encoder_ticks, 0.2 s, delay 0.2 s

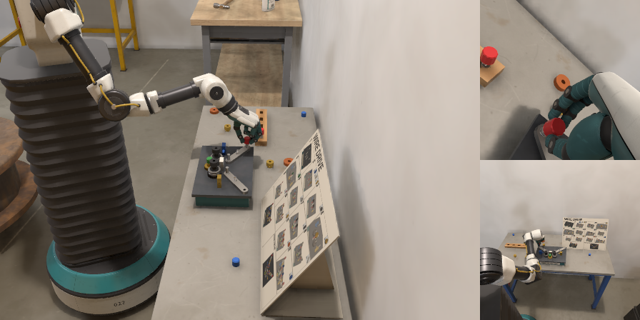R joints 17 22 84 14 -65 13, 531 -406 897, 0 0 -100, 97 -25 0, 14, tips 15 32 124, 24 62 125, 6 60 125, -10 42 56, -22 41 51. Torso joints 443. Base. Camera 89 -1609 1696, 27 78 -57, 94 -33 0
2242,2303,3004,2204,1304,2201,14,15,32,124,24,62,125,6,60,125,-10,42,56,-22,41,51,443,0,0,2048

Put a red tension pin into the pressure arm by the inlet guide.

2242,2303,3003,2204,1304,2201,26,15,25,124,24,69,125,7,67,125,-10,42,57,-21,41,52,443,0,0,2048
